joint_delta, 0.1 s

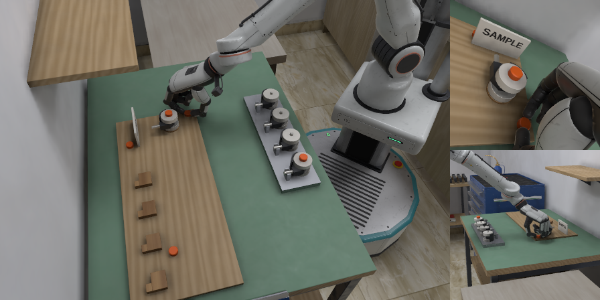R joints 44 21 108 -57 26 64, 494 -481 8, 1 -4 -100, 32 -95 5, 7, tips 24 45 154, 25 84 156, 9 62 104, -14 57 93, -30 55 84. Torso joints 384. Base. Camera 1125 85 827, -53 -36 -77, -55 84 -1

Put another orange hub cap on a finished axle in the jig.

R500500499501500499493t500505499i500496498m500499495r500500496l501500497
